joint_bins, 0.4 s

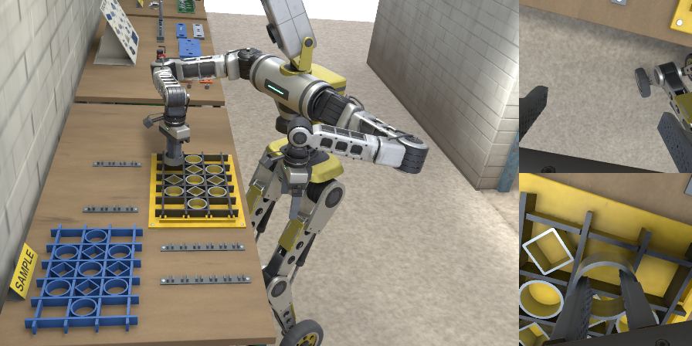R joints 77 37 -78 109 -99 97 70, 407 -120 77, 0 0 -100, 1 -100 0, 28. L joints 116 84 -106 125 -82 97 11, 325 346 151, 0 0 -100, -49 -87 0, 110. Torso joints 401. Base. Camera 1223 1248 975, -56 -65 -51, -79 61 10

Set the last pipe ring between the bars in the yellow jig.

123 127 125 127 122 123 128 72 128 128 128 128 128 128 128 255 128 128 128 128
